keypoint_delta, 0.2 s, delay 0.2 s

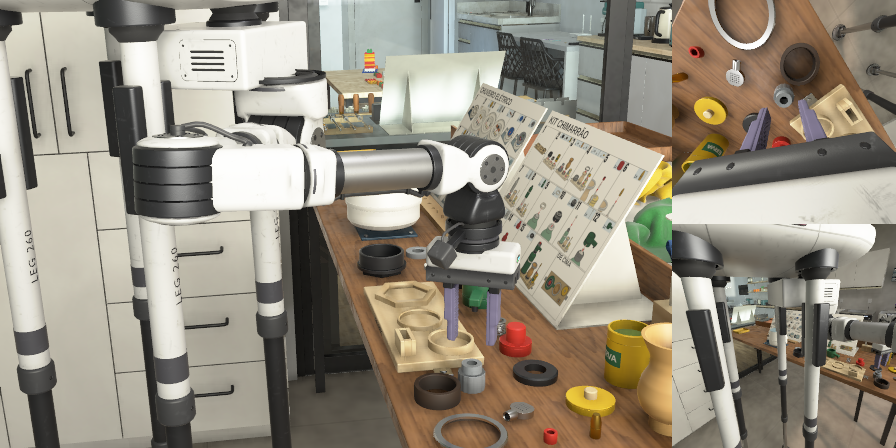R 163 446 953, 0 100 0, -93 0 38, 40. Base. Camera 527, -1 29 96, 100 3 0

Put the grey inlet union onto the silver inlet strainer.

R500504499493499486510500515 B500500500
